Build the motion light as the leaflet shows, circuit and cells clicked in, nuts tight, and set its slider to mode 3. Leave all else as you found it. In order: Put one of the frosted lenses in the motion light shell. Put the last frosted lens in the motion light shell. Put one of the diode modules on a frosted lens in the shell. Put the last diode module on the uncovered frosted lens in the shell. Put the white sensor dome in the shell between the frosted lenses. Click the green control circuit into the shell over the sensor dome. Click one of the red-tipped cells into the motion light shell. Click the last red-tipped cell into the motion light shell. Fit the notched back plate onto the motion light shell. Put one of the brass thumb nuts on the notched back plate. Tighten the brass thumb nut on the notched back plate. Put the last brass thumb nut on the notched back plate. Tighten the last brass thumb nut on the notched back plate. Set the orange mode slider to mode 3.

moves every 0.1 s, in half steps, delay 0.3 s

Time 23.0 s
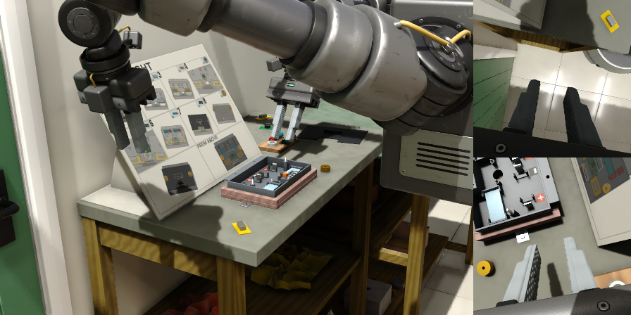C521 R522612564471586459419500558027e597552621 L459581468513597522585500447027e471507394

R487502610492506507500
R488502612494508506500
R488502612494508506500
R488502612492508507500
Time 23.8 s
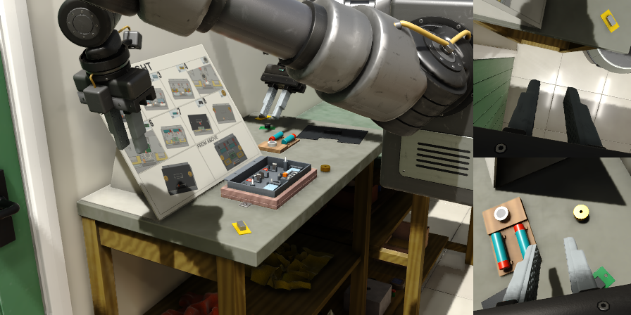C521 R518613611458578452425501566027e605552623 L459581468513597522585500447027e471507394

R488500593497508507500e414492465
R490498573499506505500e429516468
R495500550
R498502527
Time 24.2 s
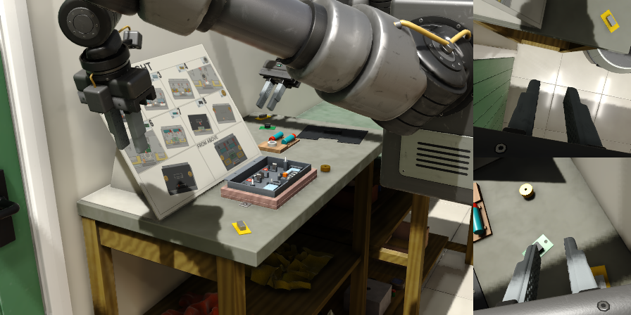C521 R516614634452573451429501570027e591547618 L459581468513597522585500447027e471507394

hold
hold
hold
hold
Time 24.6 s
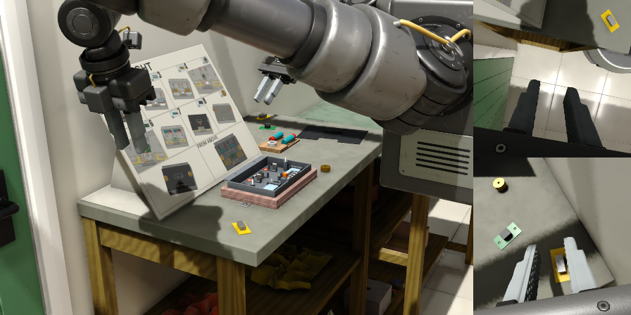C521 R514613645449571451431500572027e580551613 L459582468513597522585500447027e471507394

R501516502498500501500
R501532502498498501500
R500538500
R498532501500498500500
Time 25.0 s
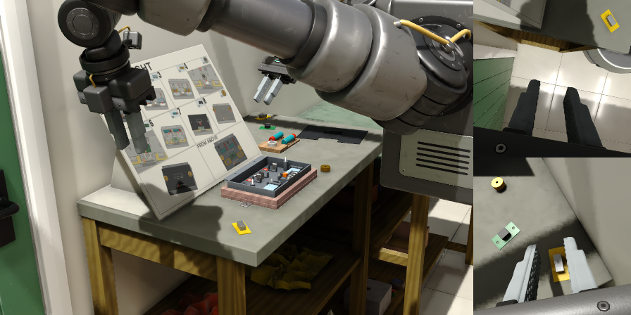C521 R514613645449571451431500572027e580551613 L459582468514597522585500447027e471507394

R498526501
R500520500
R500512500
hold
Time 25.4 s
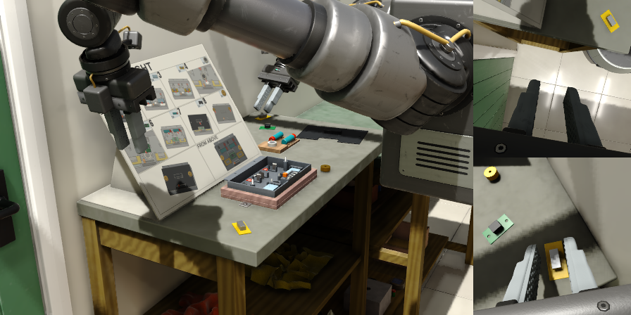C521 R514620646450570450430500571027e579557612 L459582468514597522585500447027e471507394

hold
R500498500500500500481
hold
hold
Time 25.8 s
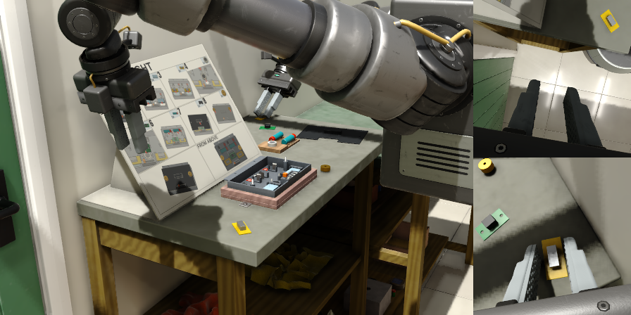C521 R514623646450570450430500571027e578560611 L459582468513597522585500447027e471507394

hold
R500496500
R500478500
R501456497500500500497e524448521
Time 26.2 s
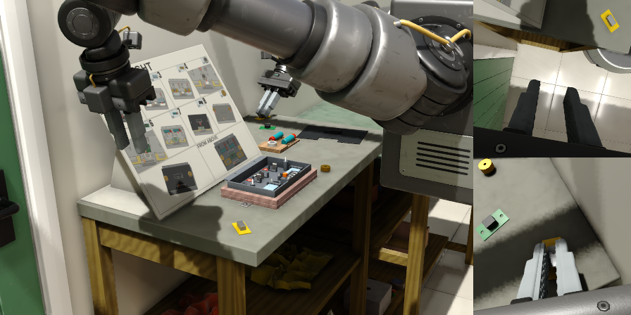C521 R514623646450571450430500571009e578560611 L459582468514597522585500447027e471507394

R503442477e545422532
R507442449500498500500
R510462419500494500500
R514484398499492498500
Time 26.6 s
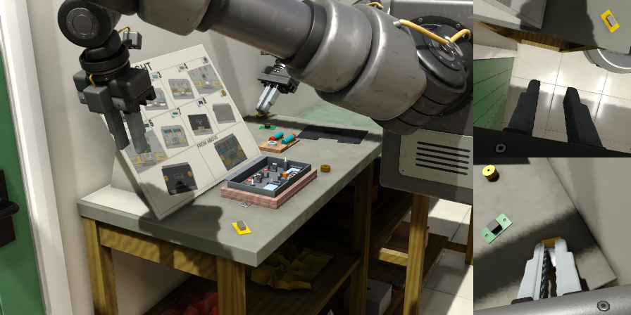C521 R514619646450570450430500571009e580555613 L459582468514597522585500447027e471507394

R513496390499492498500
R512498388500494500500
R513498385500494500500
R513498385500494500500
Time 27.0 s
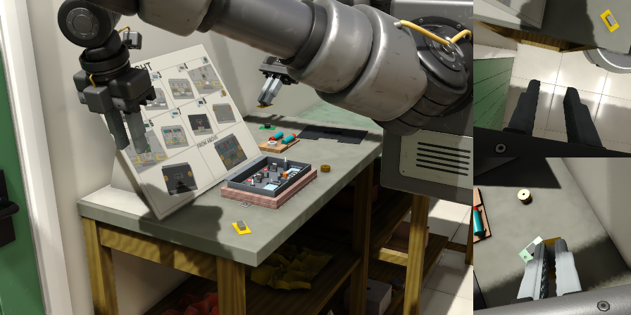C521 R516611631451571449428500569009e597544621 L459582468514597522585500447027e471507394

R511500386498494501500
R509502387498494501500
R507502388497494499500
R505500387497494499500
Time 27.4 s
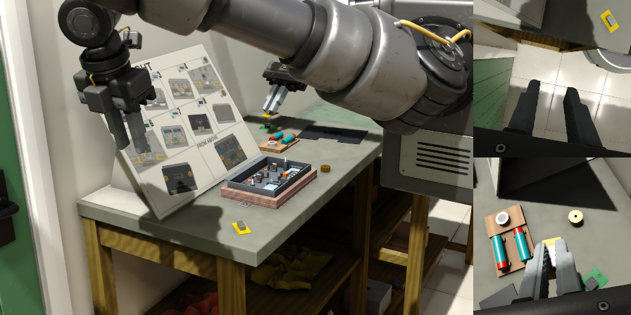C521 R518610608454571447425500566009e611548624 L459581468514597522585500447027e471507394

R500500388498494501500
R497500390500494500500
R494500389500494500500
R491500389497494499500
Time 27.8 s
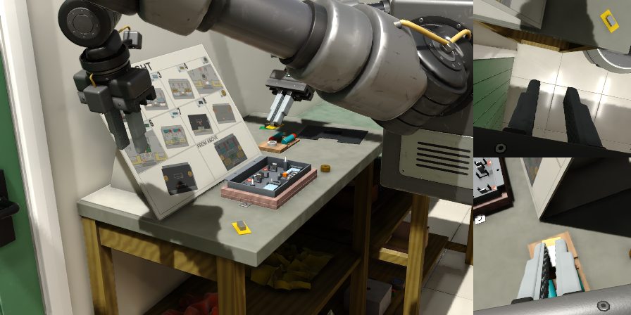C521 R519610587456571445422500563009e613551624 L459582468514597522585500447027e471507394

R489498388498494501500
R488498391500494500500
R487500389500494500500
R488500391500494500500
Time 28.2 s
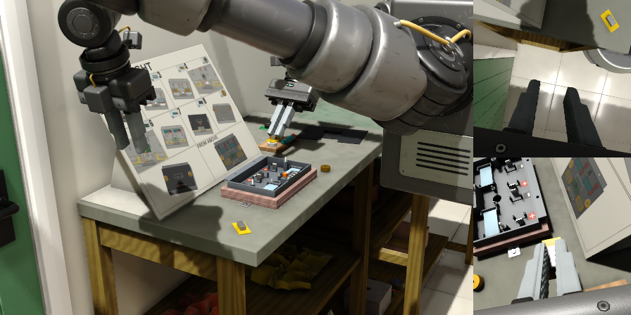C521 R519610564458571444420500560009e606554623 L459582468514597522585500447027e471507394

R487500389500494500500
R486498392500494500500
R487500401498494501500e423504458
R491504415
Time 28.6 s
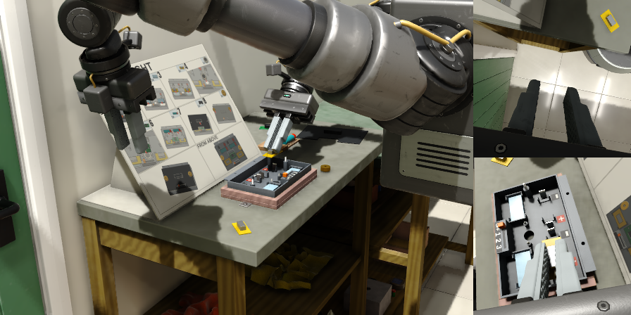C521 R516610538461571441417500556009e591557618 L459582468513597522585500447027e471507394

R495514445500498500500
R498522473
R500520493
R502514499
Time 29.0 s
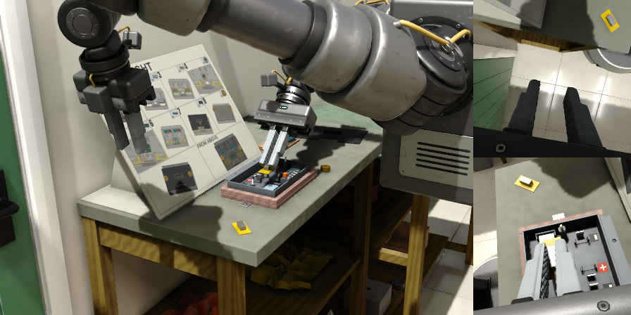C521 R513611517463571440415500553009e575559609 L459582468514597522585500447027e471507394

hold
hold
hold
R498502501
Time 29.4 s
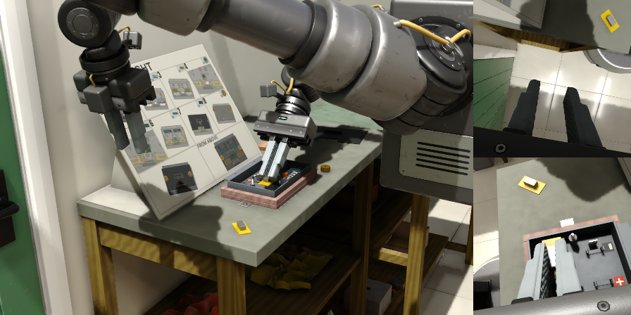C521 R513614513463571440415500553009e572562607 L459582468514597522585500447027e471507394

R499506503
R501510502
R500512500
R500512500
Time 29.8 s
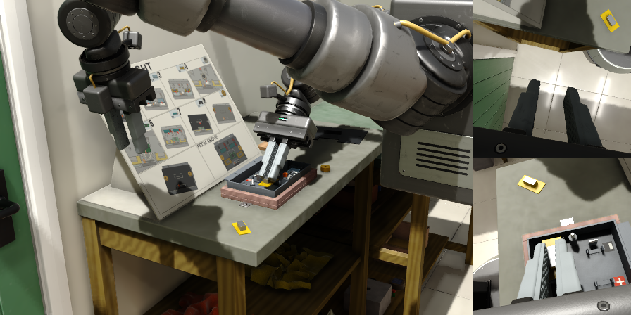C521 R513615513463571440415500553009e572562607 L459582468514597522585500447027e471507394

R500512500
hold
hold
hold
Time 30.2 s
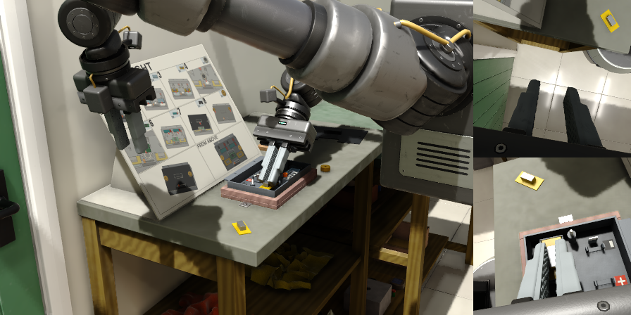C521 R513617513463571440415500552009e572564607 L459582468514597522585500447027e471507394

R500500500500500500508
hold
hold
hold
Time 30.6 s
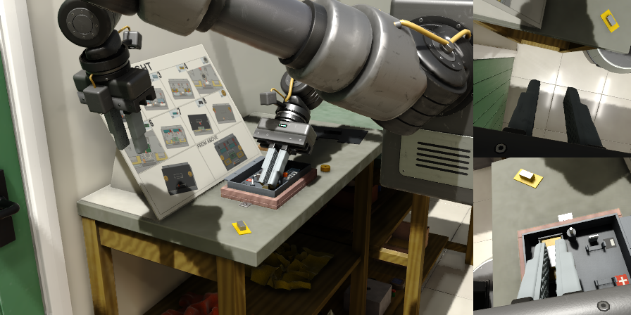C521 R513618513463571440415500553009e573565607 L459582468514597522585500447027e471507394

R500488500
R500466500
R496456489503492501500
R490464468505478497500
R480480444507460496509
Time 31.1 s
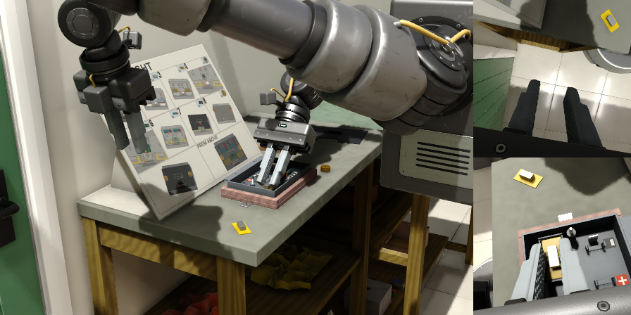C521 R512617513463571440415500553017e572564607 L459582468514597522585500447027e471507394

R474498425511444496500
R471510413512434497500
R470510411513432499500
R472508419512438500500
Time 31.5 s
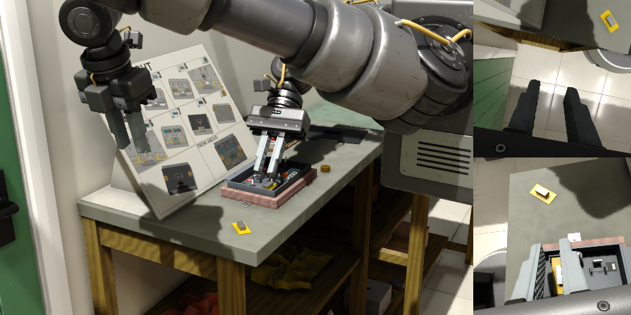C521 R510610507473573437408500539019e564557602 L460581468513597522585500447027e471507394

R476508433512446500500
R482506450508458502500
R487504466507472503500
R491502482504486502500
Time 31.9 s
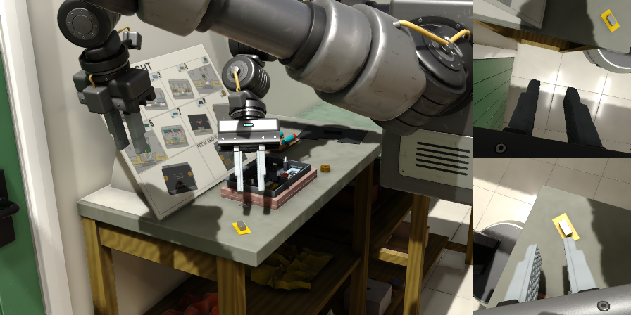C521 R504612490505579439400500493026e544548578 L459582468513597522585500447027e471507394

hold
hold
R501500502500500500500
hold
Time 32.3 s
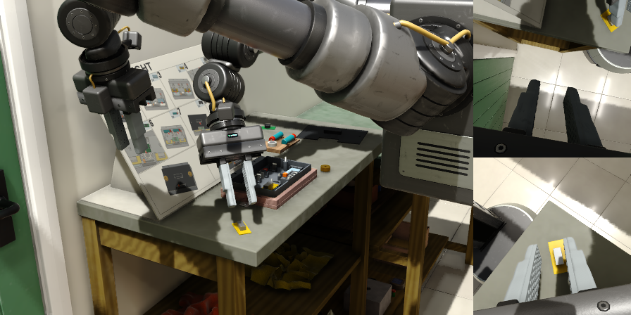C521 R501613481517582445405500470026e536542561 L459582468514597522585500447027e471507394

hold
R500516500
R500532500
R500538500
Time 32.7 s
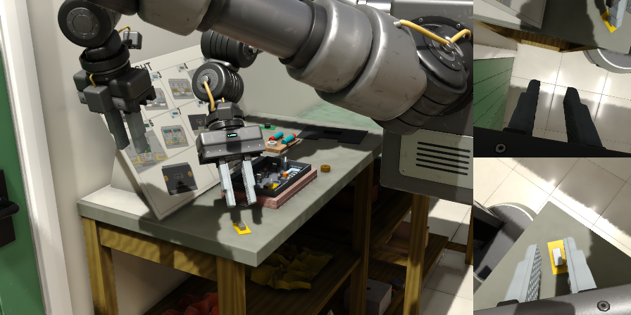C521 R501613481517582445405500470026e536542560 L459582468514597522585500447027e471507394

R498532501
R500526500
R500520500
hold
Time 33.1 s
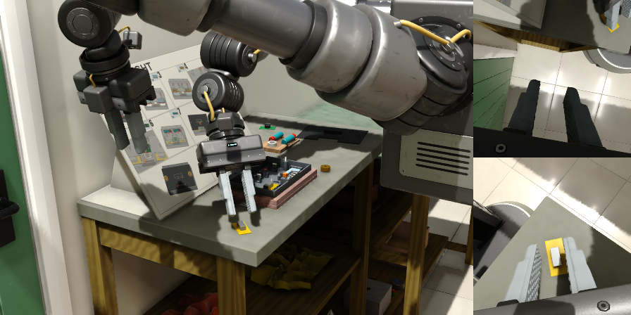C521 R501618481517582445405500470026e536545560 L459582468514597522585500447027e471507394

R501504502
hold
R502500499500500500482
hold
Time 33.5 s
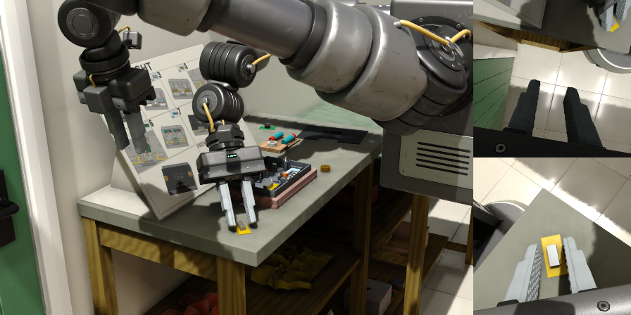C521 R501623481517582445405500470026e536548559 L459582468514597522585500447027e471507394

R500500500
hold
hold
hold
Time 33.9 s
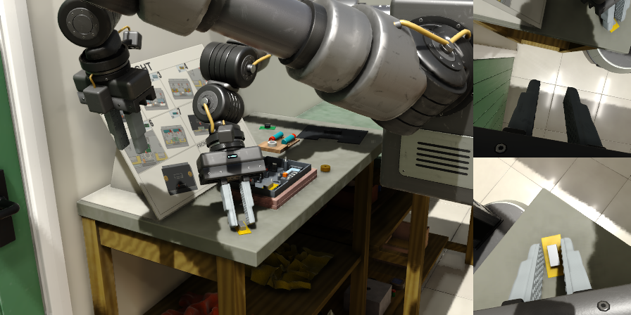C521 R501623481517582445405500470013e536548559 L459582468514597522585500447027e471507394

R500488500500500500497
R500466500
R505448509500502500500
R514440524500506500500
R521452543500516500500
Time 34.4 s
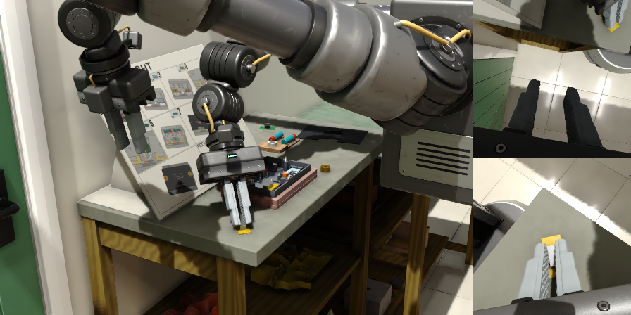C521 R501622482517582445405500470009e536548559 L459582468514597522585500447027e471507394

R527474556500528500500
R531492568500536500500
R536498576499538498500
R538500582499540498500
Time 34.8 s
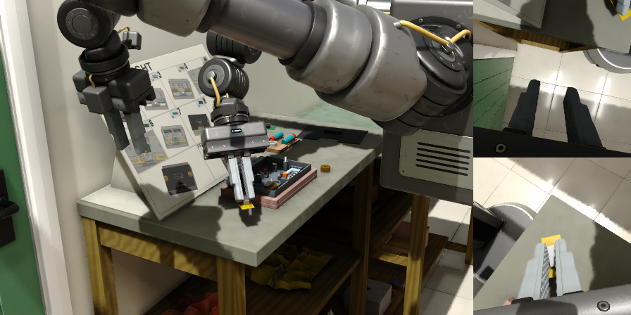C521 R503611486514582445403500475009e539542567 L459582468514596522585500447027e471507394

R541500583500540500500
R541500583500538500500
R540500586500538500500
R539500584500538500500
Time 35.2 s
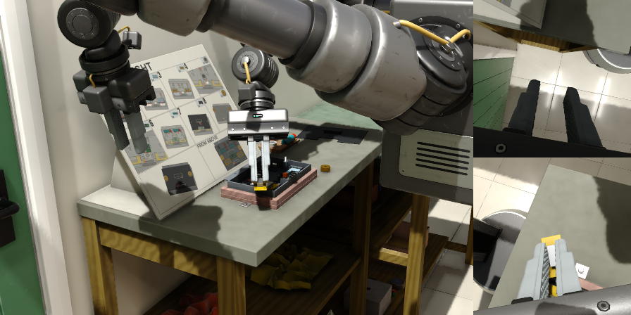C521 R510610501499582443400500503009e551546588 L459582468514597522585500447027e471507394

R539500584500538500500e587498567
R536502576500536500500
R527502561500532500500
R519508543499522498500
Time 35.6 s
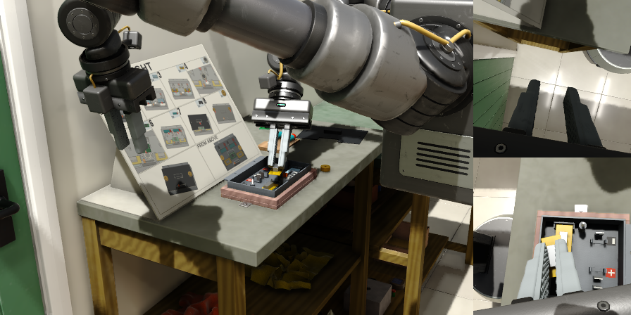C521 R518610519482582445405500530009e568548606 L459582468514597522585500447027e471507394

R513520525499510498500
R507524512
R503518505502500499500
R501508502
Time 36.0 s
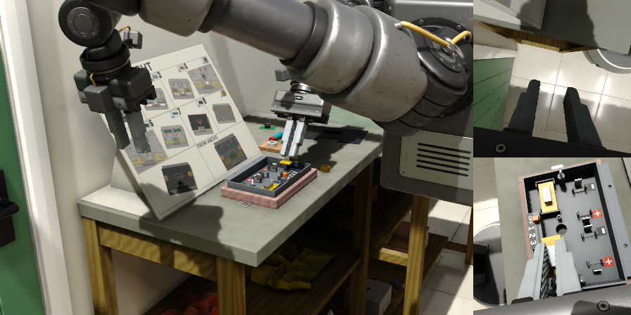C521 R524611532470582450414500551009e583549615 L460581468513597522585500447027e471507394

hold
hold
hold
R500504500
